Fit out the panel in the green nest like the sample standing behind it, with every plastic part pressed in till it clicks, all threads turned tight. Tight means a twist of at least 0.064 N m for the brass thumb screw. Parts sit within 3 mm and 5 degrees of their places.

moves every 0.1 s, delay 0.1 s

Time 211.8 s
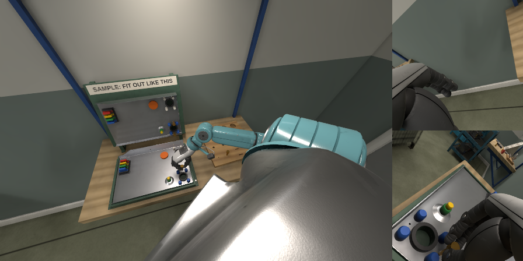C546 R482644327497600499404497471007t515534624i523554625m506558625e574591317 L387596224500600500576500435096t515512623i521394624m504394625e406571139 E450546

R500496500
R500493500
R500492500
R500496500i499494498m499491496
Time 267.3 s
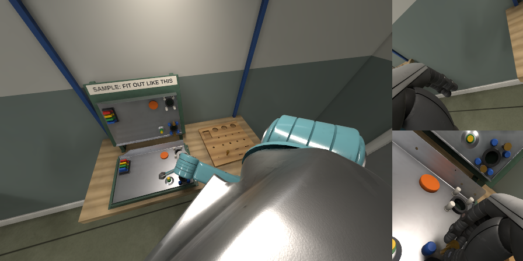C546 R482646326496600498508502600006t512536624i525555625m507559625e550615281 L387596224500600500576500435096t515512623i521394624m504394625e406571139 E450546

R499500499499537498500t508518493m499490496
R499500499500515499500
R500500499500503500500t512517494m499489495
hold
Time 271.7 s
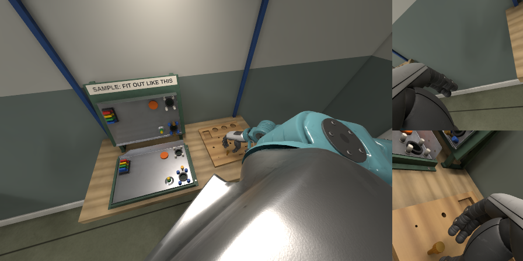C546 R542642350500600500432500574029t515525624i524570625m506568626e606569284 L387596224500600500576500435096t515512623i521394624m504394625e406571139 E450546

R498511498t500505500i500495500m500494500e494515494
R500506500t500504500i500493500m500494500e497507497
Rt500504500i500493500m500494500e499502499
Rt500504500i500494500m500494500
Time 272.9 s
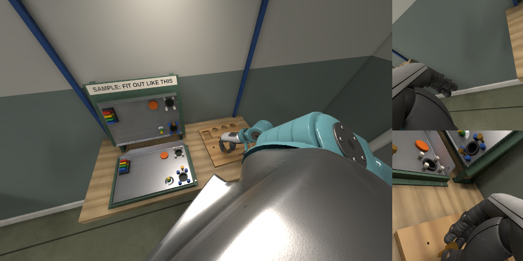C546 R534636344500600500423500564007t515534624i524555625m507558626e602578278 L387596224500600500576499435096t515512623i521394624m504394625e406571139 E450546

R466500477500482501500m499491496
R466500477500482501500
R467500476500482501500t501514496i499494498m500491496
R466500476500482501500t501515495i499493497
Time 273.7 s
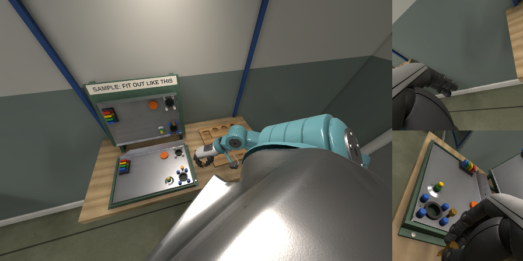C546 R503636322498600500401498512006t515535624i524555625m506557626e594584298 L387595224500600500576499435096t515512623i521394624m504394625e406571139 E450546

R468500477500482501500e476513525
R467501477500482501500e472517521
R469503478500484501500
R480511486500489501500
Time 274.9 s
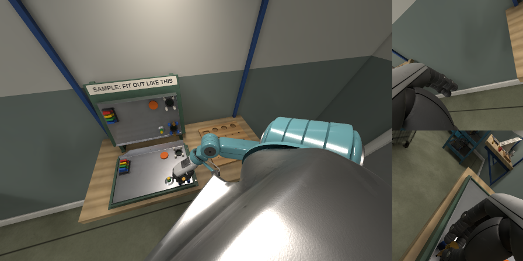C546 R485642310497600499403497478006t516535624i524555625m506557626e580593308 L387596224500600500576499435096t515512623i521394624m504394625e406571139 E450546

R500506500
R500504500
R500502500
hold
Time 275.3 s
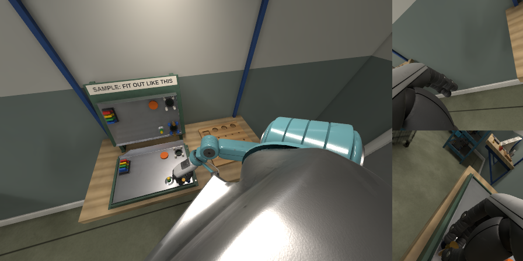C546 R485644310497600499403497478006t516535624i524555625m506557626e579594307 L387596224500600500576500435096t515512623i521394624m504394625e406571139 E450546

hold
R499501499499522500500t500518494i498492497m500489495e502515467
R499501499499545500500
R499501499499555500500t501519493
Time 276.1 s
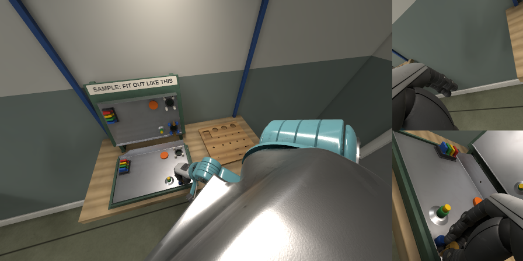C546 R484644310497600499431499573006t514535624i524554625m507558626e571607267 L387596224500600500576499435096t515512623i521394624m504394625e406571139 E450546

R499501499498556499500e460512490
R499501499498556499500e456513503
R499501499499553499500e454512506
R499500498499534500500
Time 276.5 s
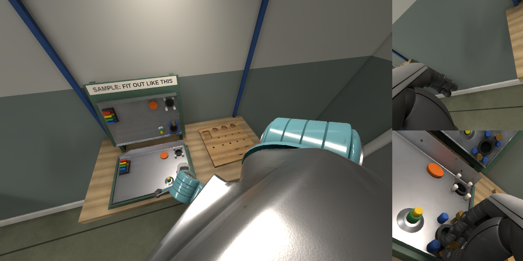C546 R484644310497600499515501599006t514535624i524554625m507558626e549614261 L387596224500600500576499435096t515512623i521394624m504394625e406571139 E450546

Re488502501
hold
hold
R499501499t503514496i499495498m499490496
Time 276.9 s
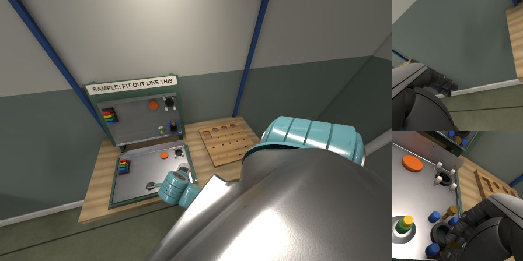C546 R484644310496600499526501597006t514535624i524554625m507558626e546614262 L387596224500600500576500435096t515512623i521394624m504394625e406571139 E450546

Rt501505499i500498500m499497499
R500501499500499500500t500499500i500501500m500501500
Rt500499500i500501500m500501500
R499501499500498500500t500498500i499502500m500502500
R500501499500494500500t500498500i500502500m500502500
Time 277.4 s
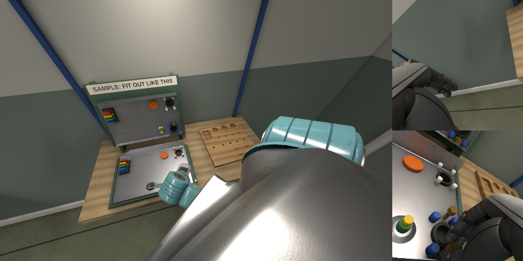C546 R484644310496600500525501597010t514533625i524556625m507560627e547614262 L387596224500600500576499435096t515512623i521394624m504394625e406571139 E450546

R500500500500475500500t500495499i500507499m500506499
R500500500501455500500t500495500i500510500m500507499e551492535
R501500500502446501500t501497500i500508500
R502500500502444501500m500501499e559474563
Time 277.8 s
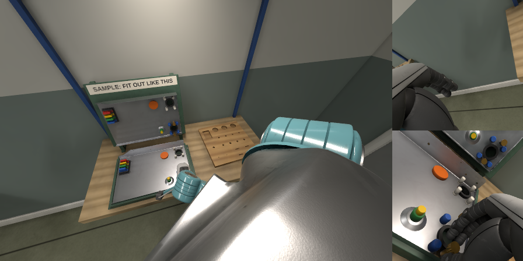C546 R484645310497600500470499595023t514528624i524566625m507567626e564611275 L387596224500600500576499435096t515512623i521394624m504394625e406571139 E450546

R501500500501443501500i499500500m500499500
R500500500501443501500i500499500
R500499500501443501500
R500499501501444501500
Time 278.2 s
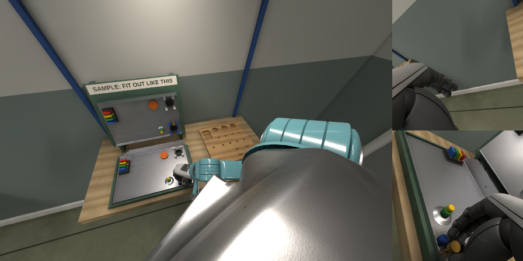C546 R484645310497600500413498550023t515528624i524566625m507566626e579599298 L387595224500600500576500435096t515512623i521394624m504394625e406571139 E450546

R500499502501449501500
R500499503501453500500
R501500503501456500500
R501499504501458501500
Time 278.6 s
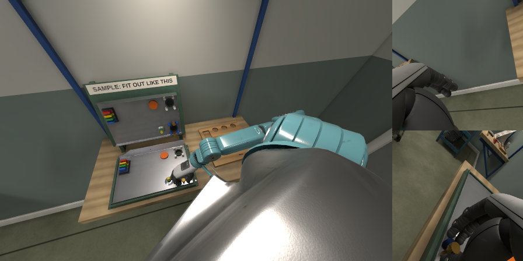C546 R485645310498600500405498470023t515528624i524565625m507566626e575574331 L387595224500600500576499435096t515512623i521394624m504394625e406571139 E450546

R500499503501458501500
R499499502501453500500
R498500500501447500500
R498499500501444501500
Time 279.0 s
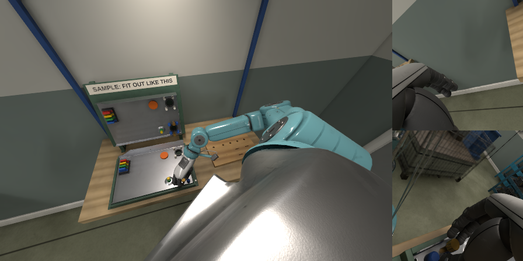C546 R485645311497600500446498416023t515528624i524565625m507566626e564575336 L387595224500600500576500435096t515512623i521394624m504394625e406571139 E450546

R498499500501443500500
R498499500502443500500
R499500500502445500500
R499500501502462500500
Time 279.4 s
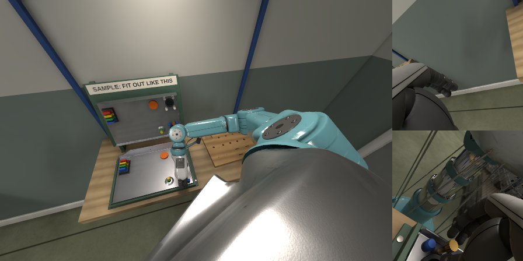C546 R484644311496600499516500401023t515528624i524565625m507566626e549581338 L387595224500600500576499435096t515512623i521394624m504394625e406571139 E450546

R499500501501484499500
hold
hold
Rt500502500m500498500
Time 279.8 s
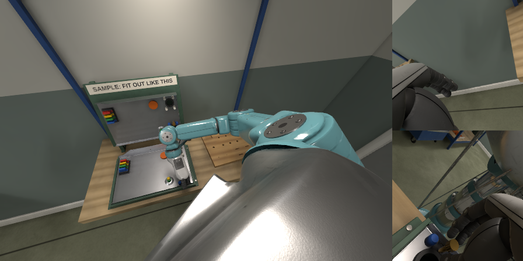C546 R484644311497600499539500408023t515528624i524565625m507566626e541583338 L387595224500600500576500435096t515512623i521394624m504394625e406571139 E450546

Rt500505500i500496501m500494500
Rt500505500
Rt500505500i500495500m500494500
Rt500504500i500493500m500494500
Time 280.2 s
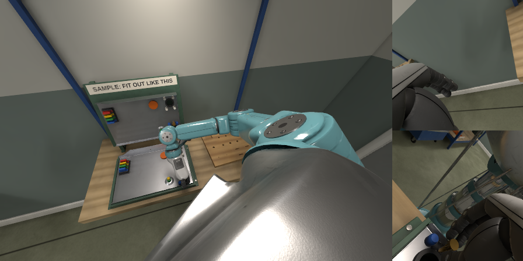C546 R484644311497600499539500408015t515532624i524562626m507561626e541583338 L387595224500600500576499435096t515512623i521394624m504394625e406571139 E450546

Rt500504500i500493499m499499499
Ri499499499
Rt500506498i498496498m499495498
Rt501511496i498493498m500492498
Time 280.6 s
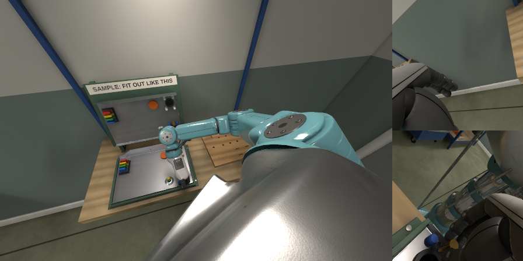C546 R484644311497600499539500408010t515535625i524560626m506560625e541583338 L387595224500600500576499435096t515512623i521394624m504394625e406571139 E450546

Rt501512495i498491497m500491497
R500500500500502500500t501512496
R500500500500519500500e516495502
R500500500499541500500t501515495i498492497m499492496
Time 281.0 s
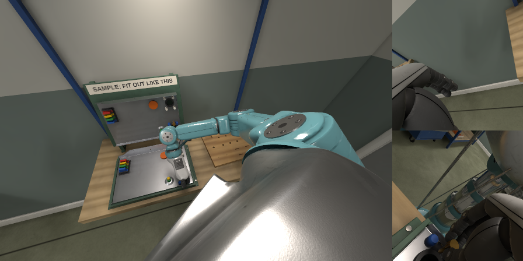C546 R484645311497600499535500406007t515536624i524558625m506558625e541583338 L387595224500600500576499435096t515512623i521394624m504394625e406571139 E450546

R501500500498553500500i498491497
R501500500498556500500t502517494m500492496
R500500500498556500500
R500500500498556500500t502517494
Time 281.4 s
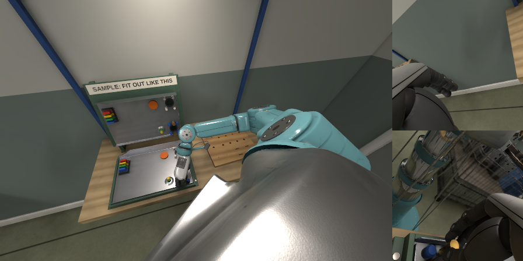C546 R485645311497600500459499409007t515536624i524558626m506558625e558578337 L387595224500600500576500435096t515512623i521394624m504394625e406571139 E450546

R500500499498552500500e534488489
R500500498498548500500e530502480
R499500498498546500500e528517470
R499500498498546500500
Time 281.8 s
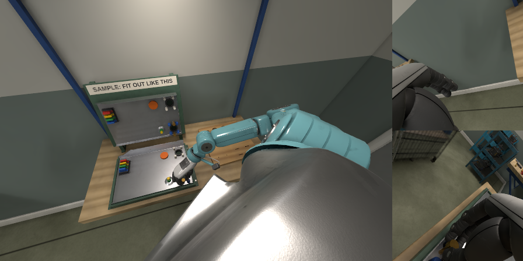C546 R485645310497600499408497461007t515536624i524558625m507558625e573574332 L387596224500600500576499435096t515512623i521394624m504394625e406571139 E450546

R498500498498547500500e520539449
R498500498499551500500
R499500499499555500500
R498500500498557500500
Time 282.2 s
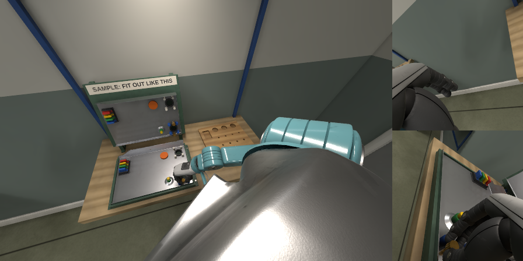C546 R484645310497600499405497532007t514535624i523557625m507558625e582589311 L387595224500600500576499435096t515512623i521394624m504394625e406571139 E450546

R498500500498557499500
R498500499498557499500e451535420
R498500499498557499500e447525451
R498500499498557499500e445519478
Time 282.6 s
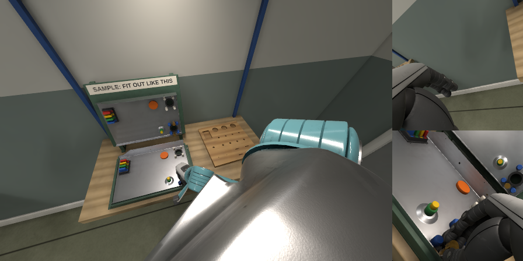C546 R485645310496600499461500592007t514535624i524557625m507558625e570608275 L387596224500600500576500435096t515512623i521394624m504394625e406571139 E450546

R498500499498554499500e442515480
R498500499499536499500
hold
hold
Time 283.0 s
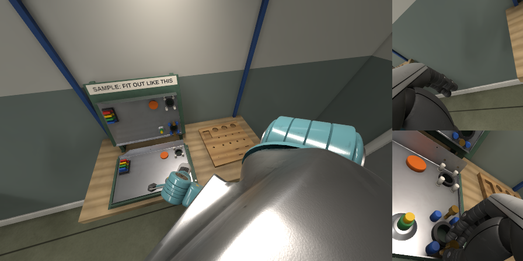C546 R485645310497600500523501597007t514535624i524557625m507558625e549614265 L387596224500600500576499435096t515512623i521394624m504394625e406571139 E450546

hold
hold
R498499498
R497499498
hold
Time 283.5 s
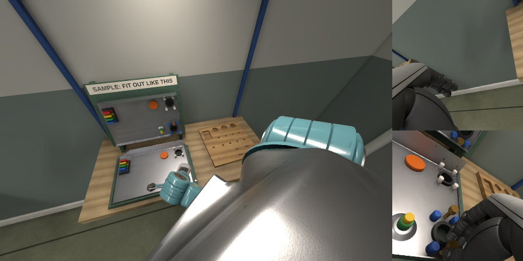C546 R484645310497600500523501597007t514536624i524557625m507558625e548614264 L387595224500600500576500435096t515512623i521394624m504394625e406571139 E450546

hold
Rt501510497i499495499m499495499
Rt500501500i500499500m500499500
R498500499t500499500i500501500m500501500
R498500499500498500500t500498500i500501499m501501499
R498500499500497500500i500502499m500502499
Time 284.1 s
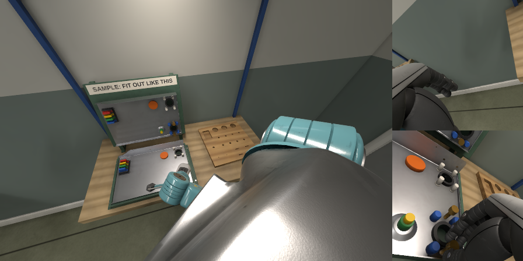C546 R484645310497600500522501597010t514534624i524559626m506560626e548614264 L387595224500600500576500435096t515512623i521394624m504394625e406571139 E450546

R499500499500494500500t501497500i500503500m500502500
R499500499500475500500t501494500i500507500m500505500
R500500500501455501500t501495500m500505500e551489538
R501500500501446501500i500503500m500504499
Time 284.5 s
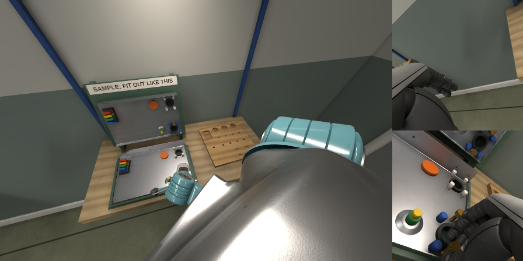C546 R484644310497600499496500600019t515530624i524564625m507565626e553614267 L387596224501600500576499435096t515512623i521394624m504394625e406571139 E450546

R502500500501445501500i500501500m500501500e555471563
R501500500502444501500
R500500500502444501500m500499500
R500500500501444500500
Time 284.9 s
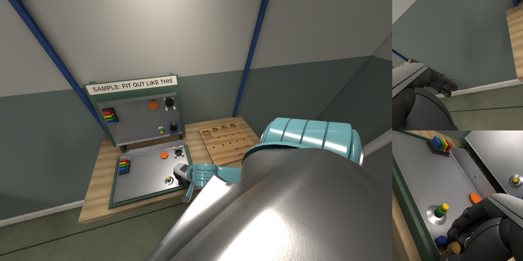C546 R484645310497600500424497565023t515528624i524566625m507567625e576603293 L387596224500600500576500435096t515512623i521394624m504394625e406571139 E450546

R501500500501445500500
R501500502501449500500
R501500503500454500500
R501500504500458501500
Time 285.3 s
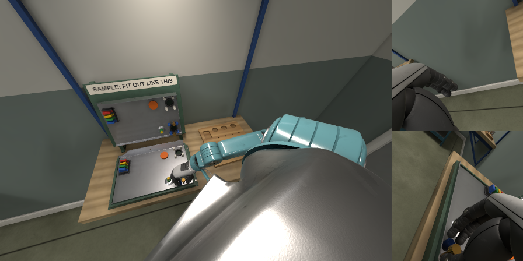C546 R484645309498600500400498492023t515528624i524566625m507566625e579581323 L387596224500600500576499435096t515512623i521394624m504394625e406571139 E450546

R500500504501459501500
R500500503501459500500
R499499502501454500500
R498499500501448501500
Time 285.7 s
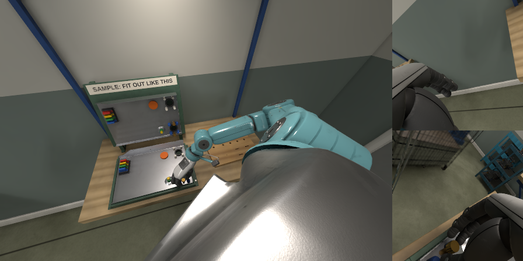C546 R485645310498600500423498436023t515528624i524566625m507566625e570572335 L387596224500600500576500435096t515512623i521394624m504394625e406571139 E450546

R498499499501445501500
R499499500501444500500
R499499501502444500500
R499500500502444500500
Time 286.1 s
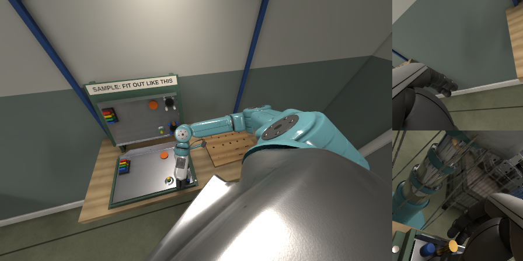C546 R484645310496600499494499400023t515528624i524566625m507566625e554579338 L387596224500600500576499435096t515512623i521394624m504394625e406571139 E450546

R499500500502460500500
R499500501501483499500
R500500501501496499500
Re498497502
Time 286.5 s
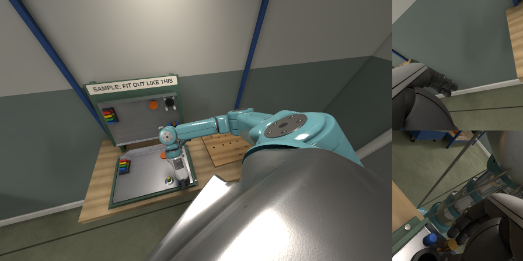C546 R484645311497600499539500408023t515528624i524566625m507566625e541582338 L387596224500600500576499435096t515512623i521394624m504394625e406571139 E450546

hold
hold
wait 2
R501500500
R502500500
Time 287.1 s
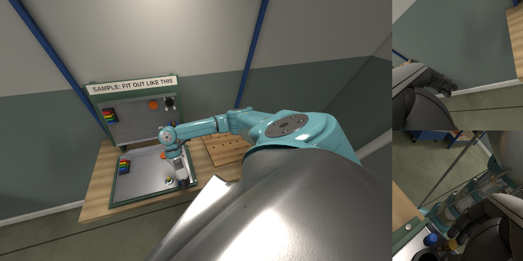C546 R484645311497600499539501408023t515528624i524566625m507566625e540581339 L387596224500600500576499435096t515512623i521394624m504394625e406571139 E450546

hold
hold
R500501501t500501500i500499500m500499500
Rt500505500i500495500m500495500
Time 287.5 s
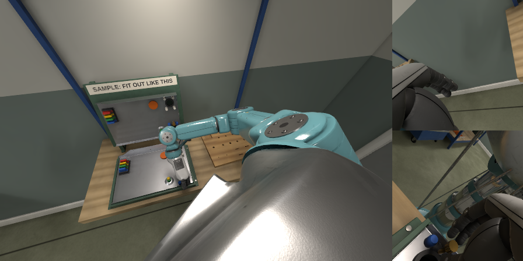C546 R484645311497600499539501408023t515528624i524566625m507566625e540581339 L387596224500600500576499435096t515512623i521394624m504394625e406571139 E450546

R500500500
Rt500504500i500495500m500495500
Rt500504500i500495500m500495500
Rt500504500i500495500m500495500
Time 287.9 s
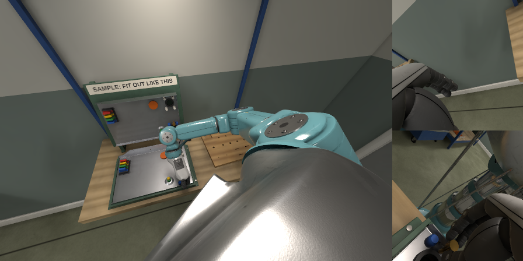C546 R484645311497600499539501408012t515533624i524560626m507560625e541581339 L387596224500600500576499435096t515512623i521394624m504394625e406571139 E450546

Rt500502500i500499500m500499500
Rt500505499i499498499m500498499
Rt501512496i498495498m499495497
Rt502518493i498491497m499492496
R500500500500501500500m499492496
R500500500499517500500i499490497m500491496
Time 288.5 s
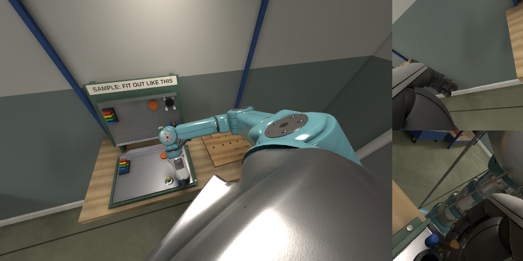C546 R484645311497600499539501408007t515536624i524558625m506559625e541581339 L387596224500600500576499435096t515512623i521394624m504394625e406571139 E450546

R500500499499539500500t501513496i499492497m500492497
R501500499498552500500t501511497i498493498m500494498
R501500499498556500500t501512496
R501500500498556500500t502515495i498493498m499493497
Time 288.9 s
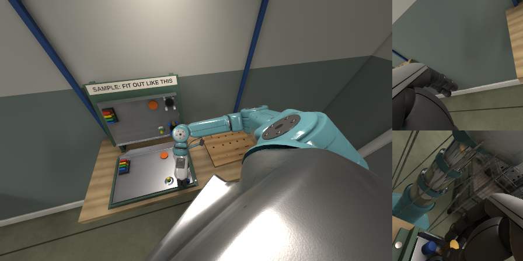C546 R484645311497600499471499404008t515535624i524558625m506558625e557578338 L387596224500600500576500435096t515512623i521394624m504394625e406571139 E450546

R500501500499556500500t502516494i499492497m499492497
R500501499498552500500t502517493i498491496m500491496
R500500499498547500500t502517494m500492496e529499484
R499500498498544500500e528516473
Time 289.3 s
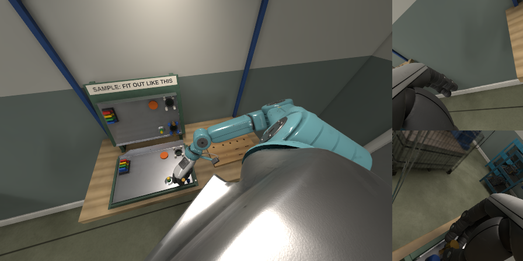C546 R485645310497600500413498451007t515536624i524557625m506558625e572573334 L387596224500600500576499435096t515512623i521394624m504394625e406571139 E450546

R499500498498545500500e526526464
R499500498498546500500
R498500498499550500500
R499500499499555500500
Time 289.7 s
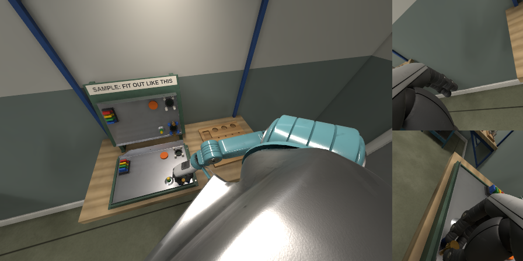C546 R485645310497600499400497507007t514535624i523557625m506558625e580582321 L387596224500600500576499435096t515512623i521394624m504394625e406571139 E450546

R499500500498557500500
R499500500498557500500
R499500500498557499500
R499500499498557498500e445531434
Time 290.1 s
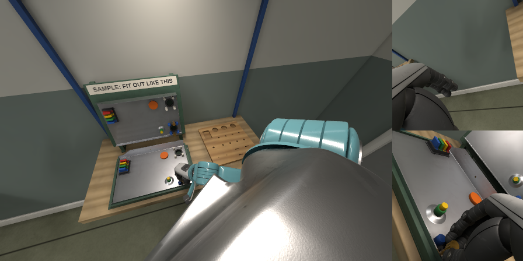C546 R484645310496600499447499585007t514535624i523557625m506558625e572607279 L387596224500600500576500435096t515512623i521394624m504394625e406571139 E450546

R498500499498557498500e444523469
R498500499499556499500e443517483
R499500499499540500500
R499499499499517499500
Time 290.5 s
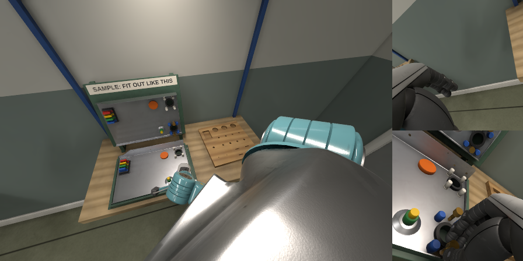C546 R484645310496600499515501599007t514536624i523557625m506558625e554614269 L387596224500600500576499435096t515512623i521394624m504394625e406571139 E450546

hold
R499500499500500500500
hold
hold
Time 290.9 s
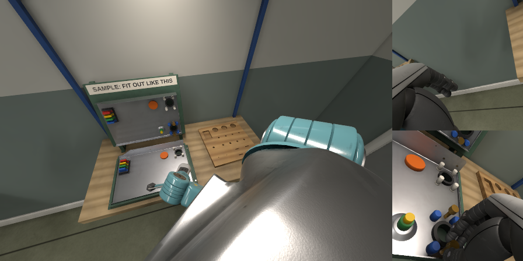C546 R484645310497600499523501597007t514536624i523557625m506558625e548615266 L387595224500600500576500435096t515512623i521394624m504394625e406571139 E450546

R499500500500499500500t503515495i499492498m500492497
Rt501507498i500497499m500496499
R499500500500499500500t500499500i500501500m500501500
R499500500500498500500
Rt500499500i499502500m500502500
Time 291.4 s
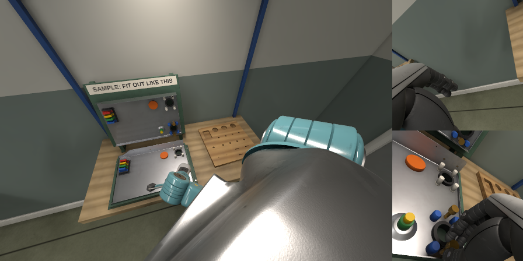C546 R484645310497600499522501597009t514535624i524558625m506559625e549615267 L387595224500600500576500435096t515512623i521394624m504394625e406571139 E450546

R500500499500494500500t500498500i499502500m500502500
R500500500500475500500t500496500i500504500m500504500e529495520
R501500500501456501500t500494500i500506500m500506500
R501500500502447501500t501496500e558479552
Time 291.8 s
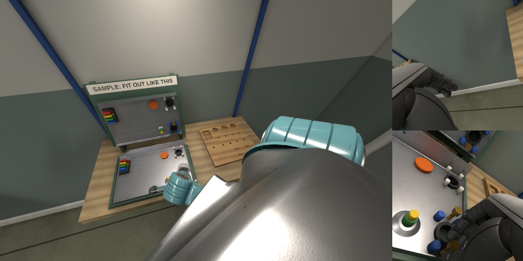C546 R484645310497600499496501600016t514532624i523562625m506563625e561612275 L387596224501600500576499435096t515512623i521394624m504394625e406571139 E450546

R501500500502445501500m500502500
R501500500501445500500t501499500
R500500500501445500500e533450576
R500500500501444501500
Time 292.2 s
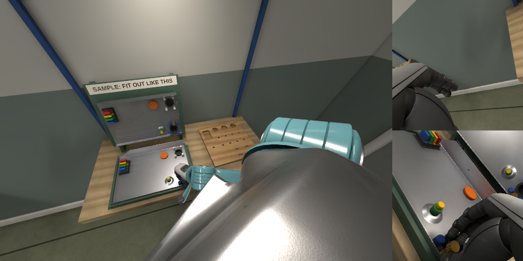C546 R484645310497600500425498566023t515528624i523566625m506566625e579596303 L387596224500600500576500435096t515512623i521394624m504394625e406571139 E450546

R501500500501445501500
R501500501500450501500
R501499503500455500500
R501499504501458500500
